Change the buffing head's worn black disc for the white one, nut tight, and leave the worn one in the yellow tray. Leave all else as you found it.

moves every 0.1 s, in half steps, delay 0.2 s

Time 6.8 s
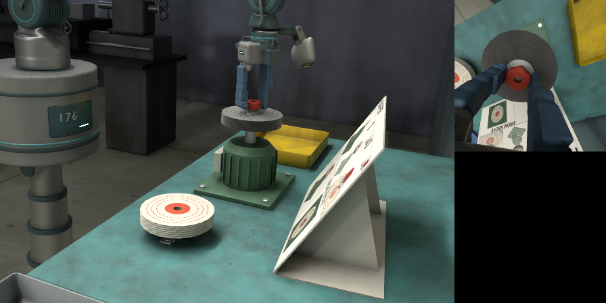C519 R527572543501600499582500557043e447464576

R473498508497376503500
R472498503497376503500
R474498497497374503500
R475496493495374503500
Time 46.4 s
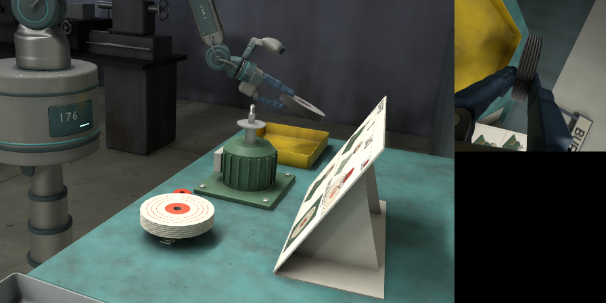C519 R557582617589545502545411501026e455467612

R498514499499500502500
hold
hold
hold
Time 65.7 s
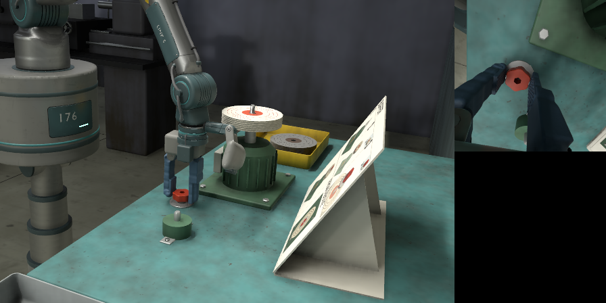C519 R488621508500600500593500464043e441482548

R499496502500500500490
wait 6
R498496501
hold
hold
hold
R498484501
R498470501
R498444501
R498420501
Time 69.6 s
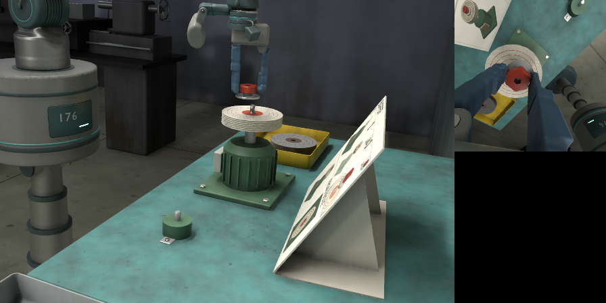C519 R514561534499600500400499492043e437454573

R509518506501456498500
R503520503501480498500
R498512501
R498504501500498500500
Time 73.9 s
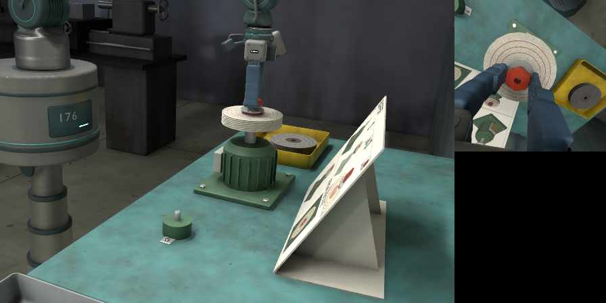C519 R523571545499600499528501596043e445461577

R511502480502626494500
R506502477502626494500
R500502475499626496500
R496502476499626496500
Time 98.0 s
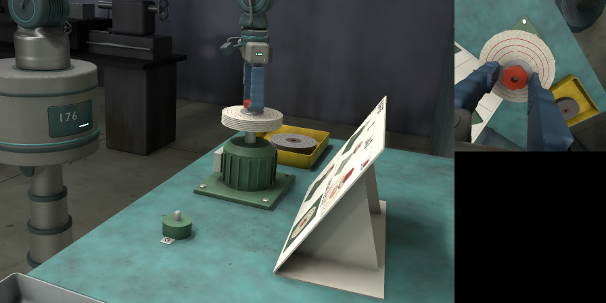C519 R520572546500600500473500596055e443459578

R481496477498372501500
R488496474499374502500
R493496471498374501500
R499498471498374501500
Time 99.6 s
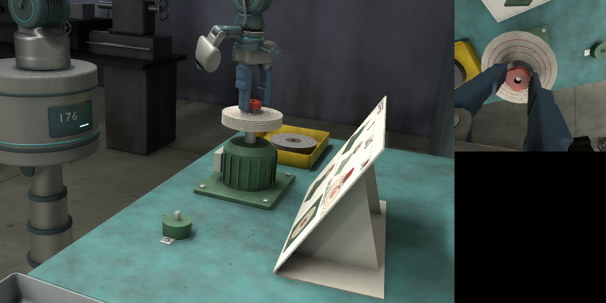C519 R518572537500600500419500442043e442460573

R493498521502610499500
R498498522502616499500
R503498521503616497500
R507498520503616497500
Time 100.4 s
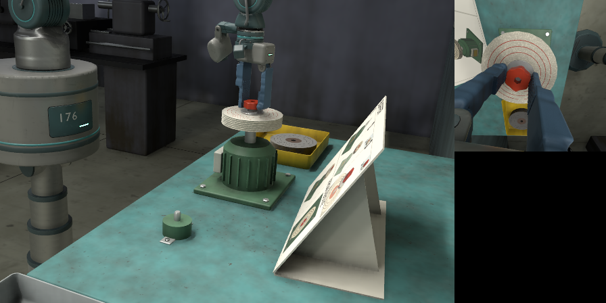C519 R518572543499600499429500570043e443459576

R520498503501618496500
R519498499501618496500
R518498494501616496500
R517498490501616496500
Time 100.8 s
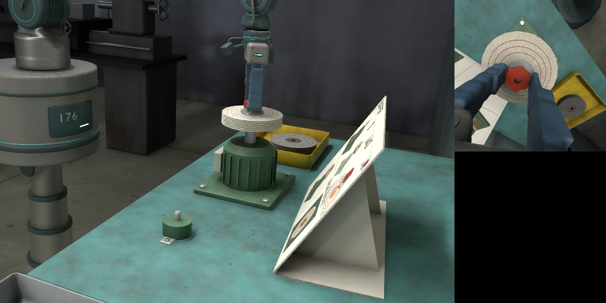C519 R522572545499600500503500600043e445461577

R514498485501618496500
R511498482501618496500
R507498481501616496500
R504496478501616496500
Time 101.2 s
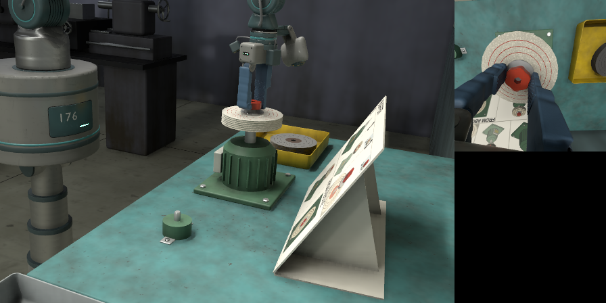C519 R526572543499600500575501566043e447464576

R499496479501612496500
R495498480499604496500
R492498483499594496500
R489496485499586498500
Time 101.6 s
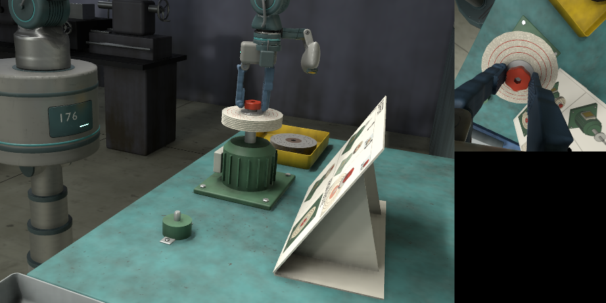C519 R527572539499600501600501491043e448467574

R489496487499578498500
R488496489499572498500
R486498490499566498500
R487498493500558500500
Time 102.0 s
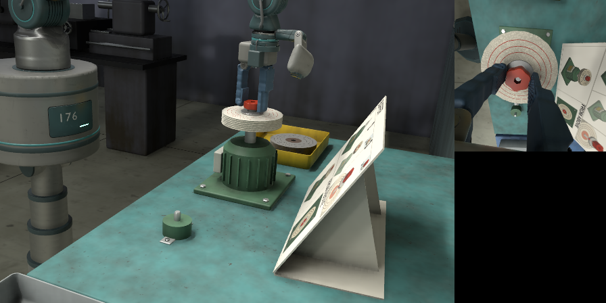C519 R526572536500600500577500436044e447467572

R489498495500548500500
R492498498500540500500
R492498498498526499500
hold
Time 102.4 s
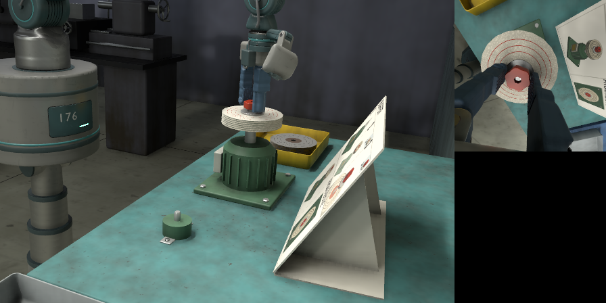C519 R525572535500600500546500411044e446466572

hold
hold
R496498499501502498520
hold
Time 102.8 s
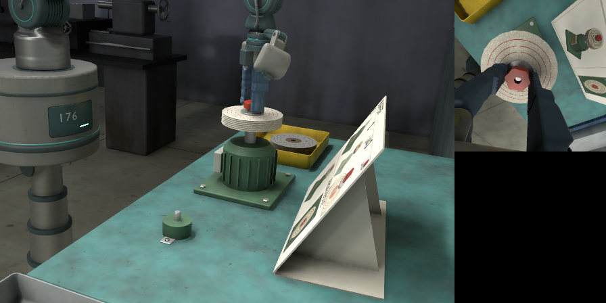C519 R524572535500600500537500407043e446466572

hold
hold
R498488501
R498478499
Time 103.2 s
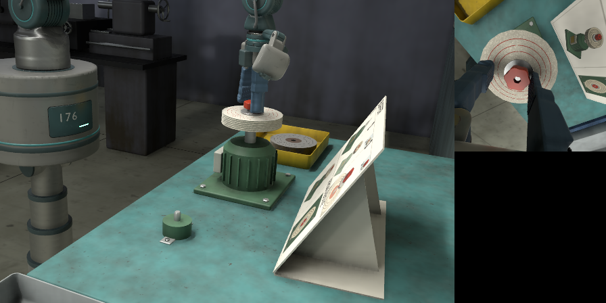C519 R524573534501600500536500407063e446465571

R494454498499502498500
R488430499496502493500
R473414509490500481515
R451416522484500467500
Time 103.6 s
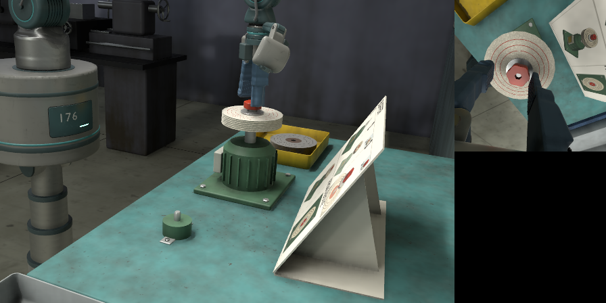C519 R524567534502600499535499406063e445463572

R431422534480500458524
R428428537479500455500
R436436533480498460503
R455456523487498472500
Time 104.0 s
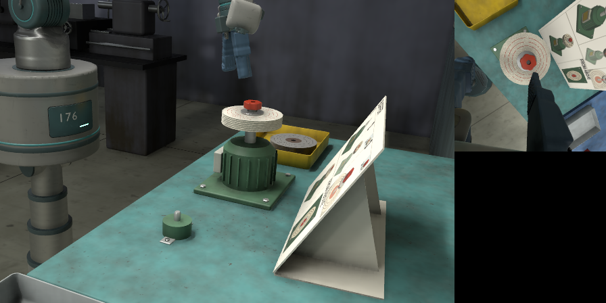C519 R514551539525596488533480408087e427442581

R472472513492500483500
R488488505498500493500
R495494503499500498500
hold
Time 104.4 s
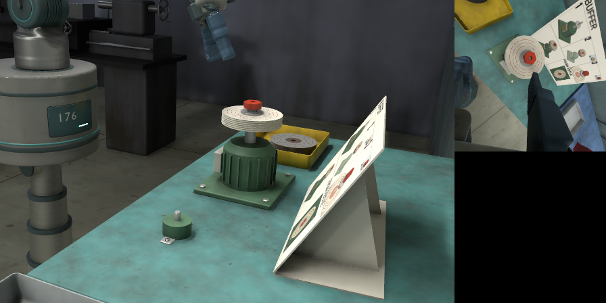C519 R506543543542588479528466410090e410430589

hold
hold
hold
hold
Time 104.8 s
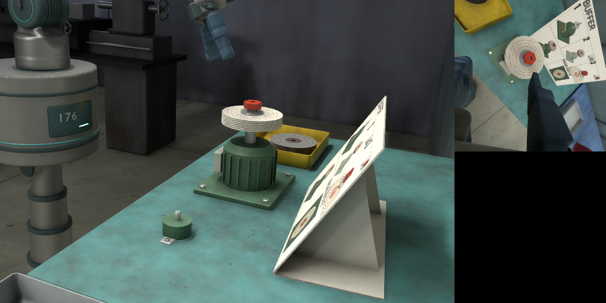C519 R506543543543588479528466410090e408430590

hold
hold
hold
hold
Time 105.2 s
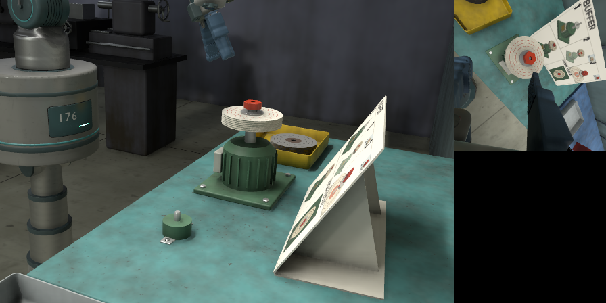C519 R506543543543588479528466410090e408430590

hold
hold
hold
hold
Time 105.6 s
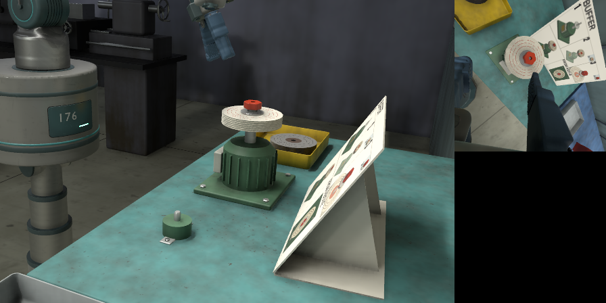C519 R506543543543588479528466410090e408430590

done
